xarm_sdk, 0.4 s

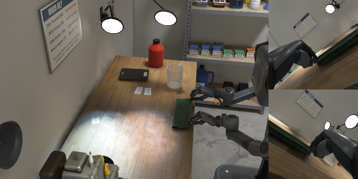R 450 -138 48, 73 -3 -68, 68 -4 73, 0, tips 17 45 120, 24 56 125, 6 56 124, -13 51 121. L 455 119 48, 74 -1 -68, -68 2 -74, 0, tips 17 -46 121, 24 -58 126, 6 -55 124, -13 -49 121. Base. Camera 544 1505 1126, 15 -83 -53, -98 -17 -1
right.set_servo_cartesian([449.9, -138.1, 47.9, 132.9, -0.6, 87.4])
right.set_gripper_position(0)
right.move_thumb(16.7, 45.2, 120.4)
right.move_index(24.3, 56.5, 124.6)
right.move_middle(5.6, 55.5, 123.5)
right.move_ring(-12.9, 50.7, 121.4)
left.set_servo_cartesian([455.0, 119.2, 48.0, -132.5, 0.5, -91.5])
left.set_gripper_position(0)
left.move_thumb(16.8, -46.5, 120.8)
left.move_index(24.4, -57.7, 125.7)
left.move_middle(5.6, -55.4, 124.3)
left.move_ring(-12.7, -48.8, 120.9)
base.move(0.0, 0.0, 0.0)

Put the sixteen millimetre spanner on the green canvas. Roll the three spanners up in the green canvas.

right.set_servo_cartesian([446.2, -138.7, 46.5, 132.1, -0.5, 87.3])
right.move_thumb(21.1, 70.8, 106.3)
right.move_index(22.4, 35.7, 115.1)
right.move_middle(5.6, 47.0, 119.6)
right.move_ring(-13.1, 51.3, 121.4)
left.set_servo_cartesian([451.2, 118.5, 46.3, -131.9, 0.6, -91.5])
left.set_gripper_position(4)
left.move_thumb(21.8, -73.3, 105.7)
left.move_index(22.4, -33.9, 114.2)
left.move_middle(5.6, -44.4, 119.2)
left.move_ring(-12.8, -48.7, 120.9)
